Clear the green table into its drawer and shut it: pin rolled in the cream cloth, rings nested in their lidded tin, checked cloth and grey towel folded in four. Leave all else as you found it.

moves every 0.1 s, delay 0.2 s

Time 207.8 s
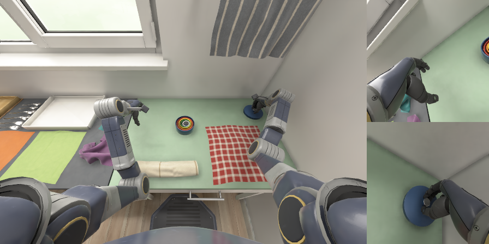C553 R618647386500600500521500598019t515530625i524564626m506563626r490541566l478540559e576608294 L444623354500600509499509400076t515499624i524408625m506408625r490460566l479461559e455628271 E500553

Rt501509497i499492498m500496498r500500499l501500499
Rt501512496i499490498m500494497r500500497l501500497
Ri499492498
Rt501512497r500500497
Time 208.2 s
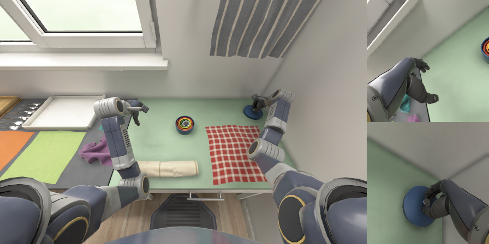C553 R618647386500600500521500598017t515531624i524563625m506562625r490541565l479540558e576608294 L444622354500600509499509400076t515499624i524408625m506408625r490460566l479461559e454628271 E500553

Rr500500497l500500498
R499499499500500500500t501513497l500500498
Rr500500497l500501498
R499497499t501513496i499492498r500501497l501501498
R499494498t501514496m499494498l500501498
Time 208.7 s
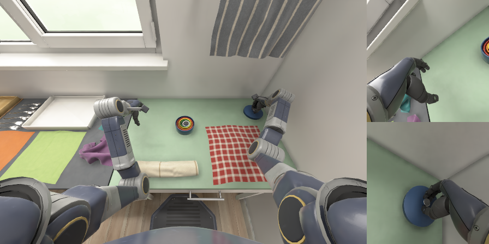C553 R618647386500600500521500598016t515531624i524563625m507562625r490540561l479540555e576608294 L444622354500600509499509400076t515499624i524408625m506408625r490460566l479461559e454628271 E500553

R498490498r500501497l500501498
R497489498t502514496i498491498
R498489498r500501498l500501499
R498490498
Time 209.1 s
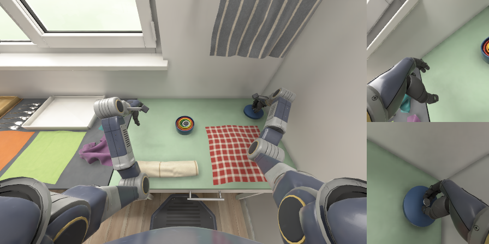C553 R617645386500600500522500598016t514531624i525563626m506561625r490541558l479541552e575608294 L444622354500600509499509400076t515499624i524408625m506408625r490460566l479461559e454628270 E500553

R498489499
R498490499500500501500
R498492498
R499495498
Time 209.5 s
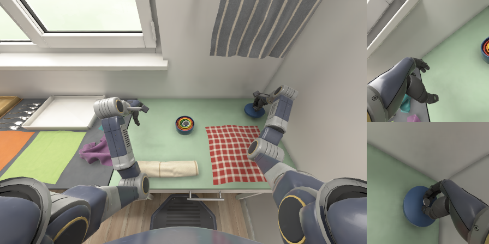C553 R617641385500600500521500598016t514531624i524563626m506561625r490542556l478542551e575607295 L444622354500600509499509400076t515499624i524408625m506408625r490460566l479461559e454628271 E500553

hold
hold
hold
R490494496500499499500
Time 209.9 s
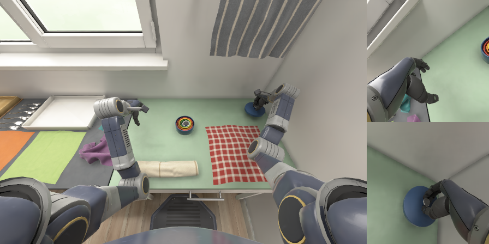C553 R616639385499600500522500598016t514531624i524563626m506561625r490542556l478542551e575607295 L444622354500600509499509400076t515499624i524408625m506408625r490460566l479461559e454628271 E500553

R482489493500498499500
R478488491500498500500
R479488492500498500500t503515496i498490497r499501499
R478488492500497500500
